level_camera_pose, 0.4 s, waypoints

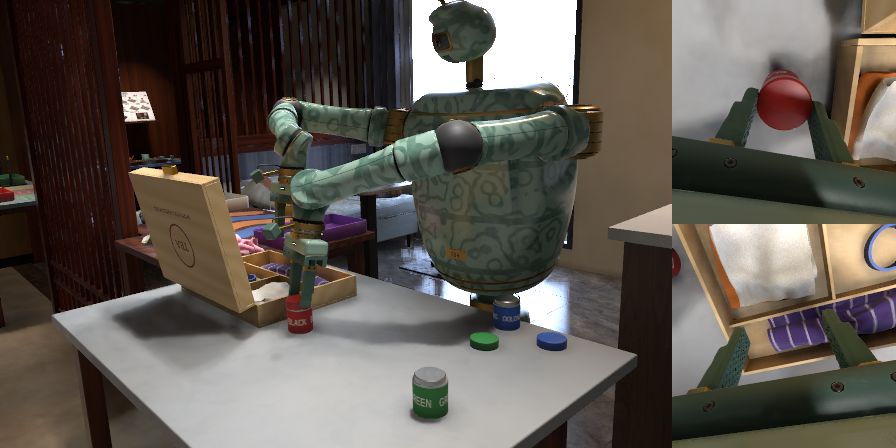R -121 288 1263, -10 99 -9, -62 1 78, 72. L -89 369 1059, -16 98 -9, -45 1 89, 50. Base. Camera 437, -1 21 98, 100 5 0
R470572566490599491438501578072 L478592515484598491455501589050 B500500500

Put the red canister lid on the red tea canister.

R470572566490599491438501579072 L478593515483598491455501589040
